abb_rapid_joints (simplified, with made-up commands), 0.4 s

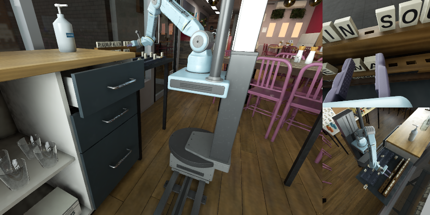R joints 12 48 -20 101 -21 -64 -129, 719 -220 908, 96 4 -28, 4 -100 -2, 37. Torso joints 454. Base. Camera -127 988 982, 37 -83 -42, -91 -42 3
MoveAbsJ [11.8,48.4,-20.2,101.2,-21.5,-63.6,-128.6], v10, fine, tool0;
g_MoveTo 36.8;
Set_torso [453.6];
Set_base [0.0,0.0,0.0];

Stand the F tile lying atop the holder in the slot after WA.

MoveAbsJ [5.9,43.5,-37.7,102.5,-59.3,-65.5,-93.9], v200, fine, tool0;
Set_torso [452.8];
